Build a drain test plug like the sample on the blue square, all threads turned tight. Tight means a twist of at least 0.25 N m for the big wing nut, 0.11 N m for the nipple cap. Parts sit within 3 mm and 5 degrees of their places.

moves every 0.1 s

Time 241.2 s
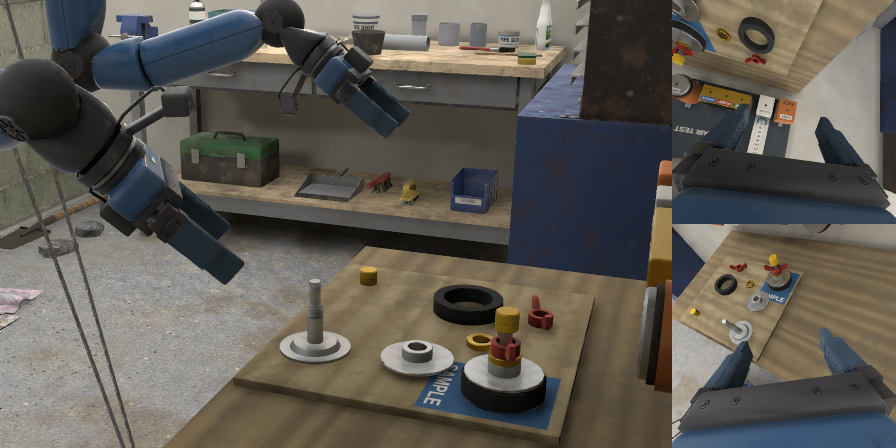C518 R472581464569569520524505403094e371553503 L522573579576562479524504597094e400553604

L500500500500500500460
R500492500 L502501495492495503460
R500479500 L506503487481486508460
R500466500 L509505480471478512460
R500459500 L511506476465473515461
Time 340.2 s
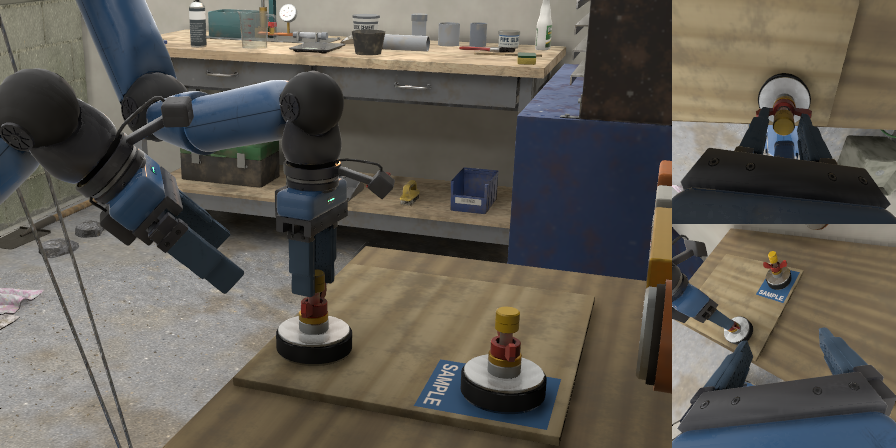C518 R471583464569569520524505403094e377579498 L492611515500600500453500412041e435564570

L500500500500455500500
L500500500500446500500
L500499500500443500500
L500499500500443500500
L500500500500442500500
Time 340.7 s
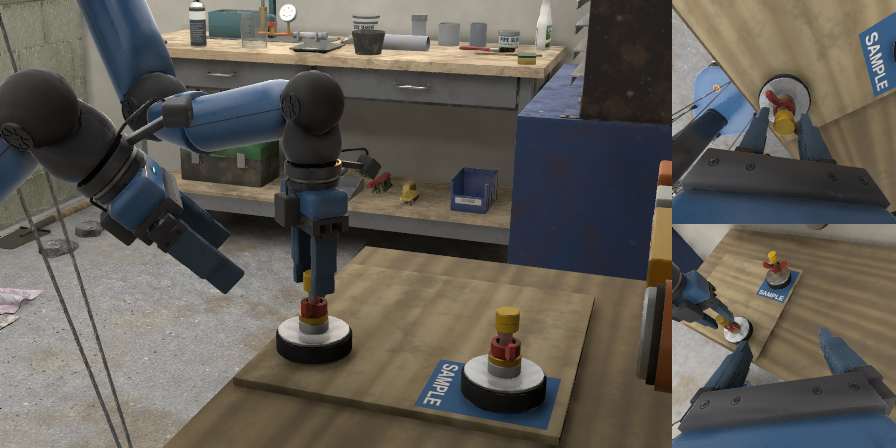C518 R472583464569569520524505403094e377579498 L492611515500600500556500417041e435564570

L500500500500443500500
L500500500500451500500
L500499500500461500460
L500499500500478500500
L500500500500493500500
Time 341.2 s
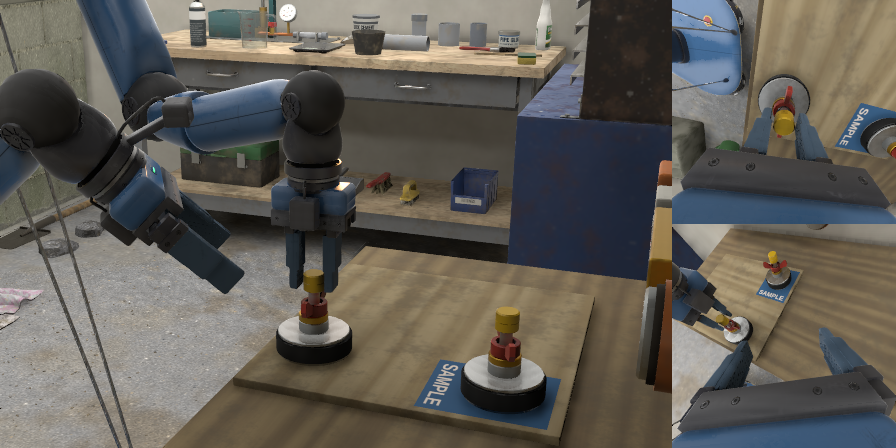C518 R472583464569569520524505403094e377579498 L492611515500600500596500472028e435564570

L500500500500499500500
hold
hold
L499500500500502500500
L499502500500514500500
L499504500500528500500
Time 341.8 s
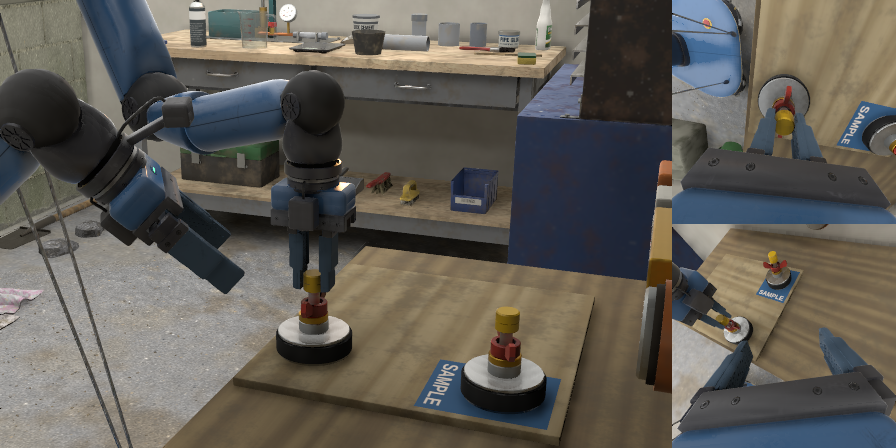C518 R472583464569569520524505403094e377579498 L492611515500600500593500464026e435564570

L499505500500539500500
L500505500500547500500
L500505500500550500500
L499505500500549500500
L499505500500544500500
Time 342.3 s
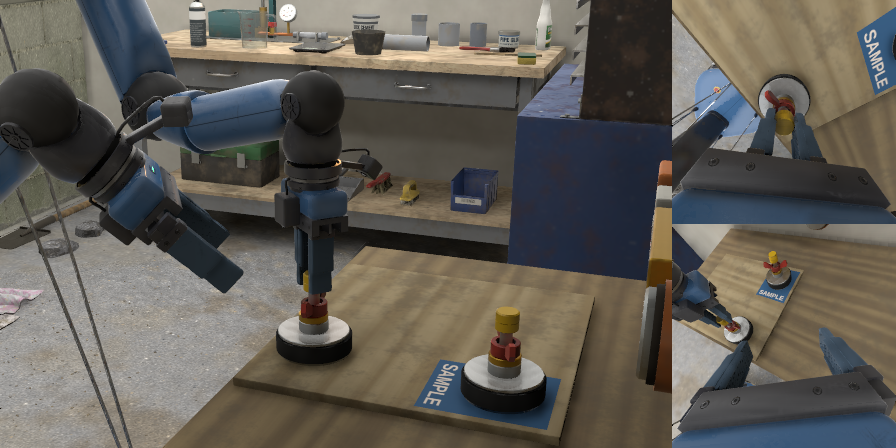C518 R471583464569569520524505403094e377579498 L492611515500600500536500407026e435564570

L499505500500535500500
L499505500500521500500
L500505501
hold
hold
L500503501500502500511
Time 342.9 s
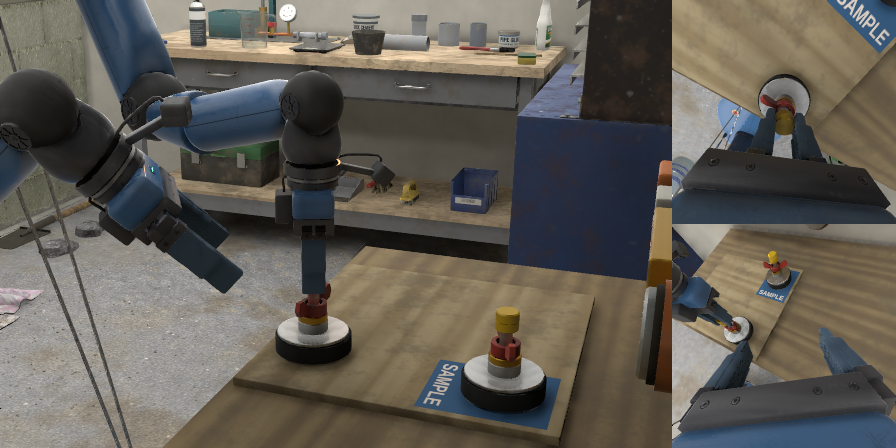C518 R471583464569569520524505403094e377579498 L492611515500600500505500400026e435564570

L500501501500502500515
hold
hold
L500501501500500500500
hold
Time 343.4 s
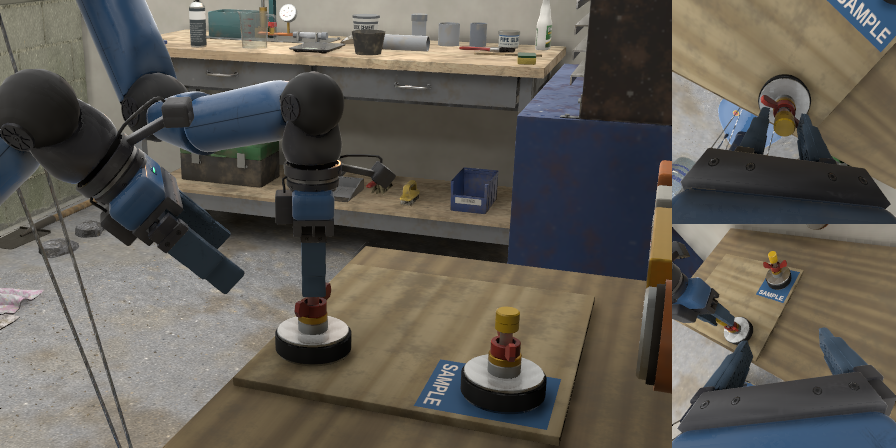C518 R472583464569569520524505403094e377579498 L492611515500600500504500400041e435564570

hold
hold
hold
L501488499496500496500
L500476500492500492500
L495475504489500489500
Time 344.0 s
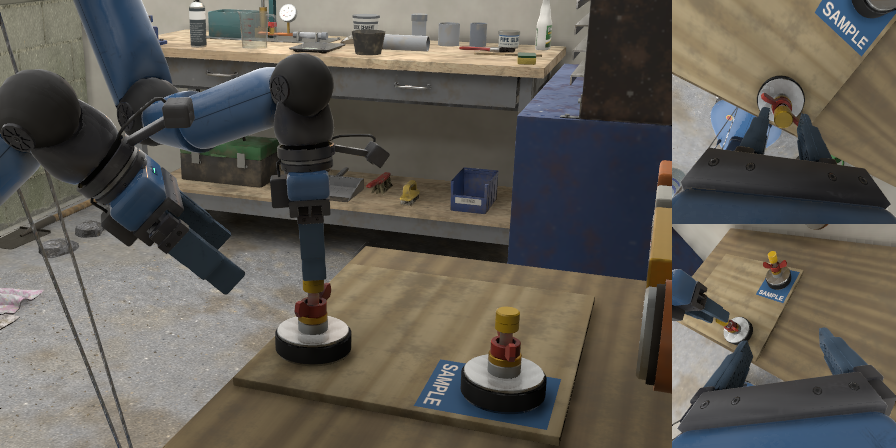C518 R472583464569569520524505403094e377579498 L492605515508599492503492400041e432566573

L490479509488500487500
L488482512487500486500
L487483513487500486500
L487483513487500487500
L487483512487500487500
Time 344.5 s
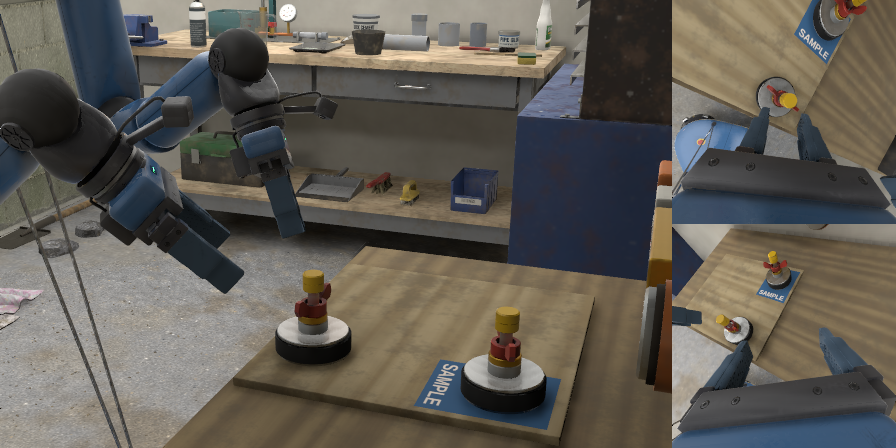C518 R471583464569569520524505403094e377579498 L485595522533589468498467406041e416576589

L490486510489500489500
L492490507492500492500
L496495504
L499499501499500499500
hold
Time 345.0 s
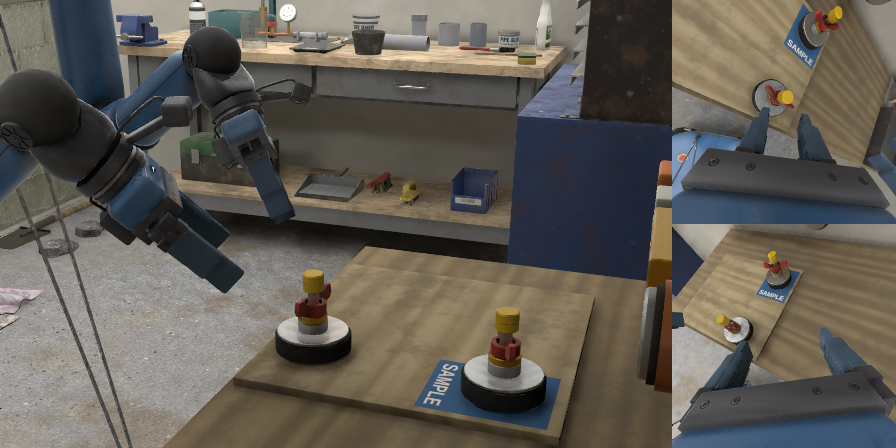C518 R471583464569569520524505403094e377579498 L482591524541582460494458409041e407578598

hold
hold
hold
hold
hold
hold
